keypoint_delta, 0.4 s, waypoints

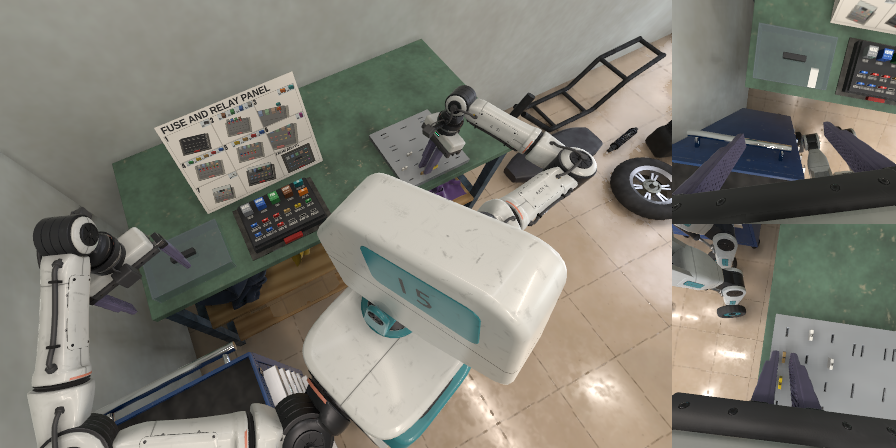R 235 928 640, -18 98 -9, -45 0 89, 17. L -420 706 205, 0 100 0, 70 0 71, 128. Base. Camera 1822, -5 90 43, 100 5 0

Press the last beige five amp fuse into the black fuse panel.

R499512500501500500501500500 L500500500 B500500500
